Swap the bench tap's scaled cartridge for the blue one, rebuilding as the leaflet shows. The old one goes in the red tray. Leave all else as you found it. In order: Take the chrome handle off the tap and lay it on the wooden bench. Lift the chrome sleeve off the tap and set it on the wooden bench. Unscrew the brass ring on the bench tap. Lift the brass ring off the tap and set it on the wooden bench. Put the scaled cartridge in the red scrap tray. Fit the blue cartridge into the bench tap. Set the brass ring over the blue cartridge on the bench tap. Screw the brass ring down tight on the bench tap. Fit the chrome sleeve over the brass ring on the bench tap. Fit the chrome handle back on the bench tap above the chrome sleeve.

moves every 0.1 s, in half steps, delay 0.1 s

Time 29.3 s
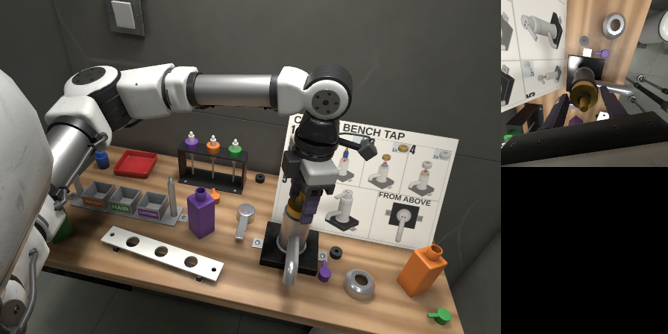C539 R530608355500600500504500400058e443568371

R500500500500506500460
hold
R500500500500500500460
R499500498500500500490
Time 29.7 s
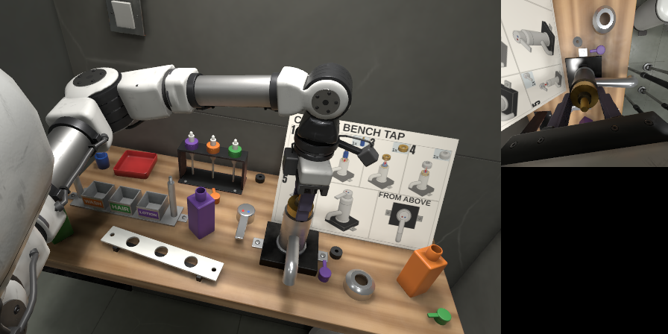C539 R530608355500600500497500400046e443568371

R499500498500484500490
R499500498500454500490
R500500500500424500500
R500500500500398500500
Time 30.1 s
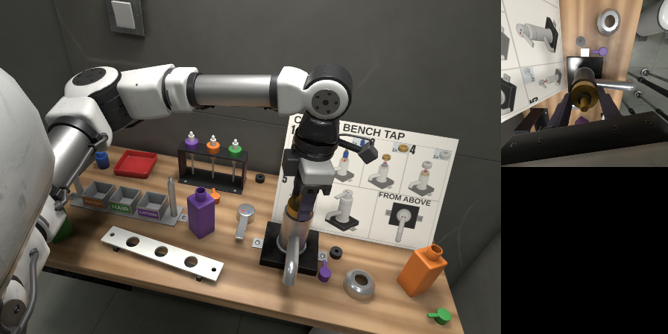C539 R530608355500600500519500402046e442567371

R500500500500384500500
R500500500500380500500
R500500500500378500500
R500500500500378500500
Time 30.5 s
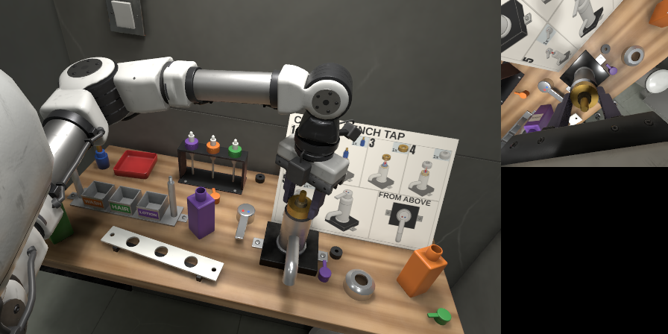C539 R530608355500600500586500449046e441562370

R500500500500378500500
R500500500500380500500
R500500500500380500500
R500500500500378500500
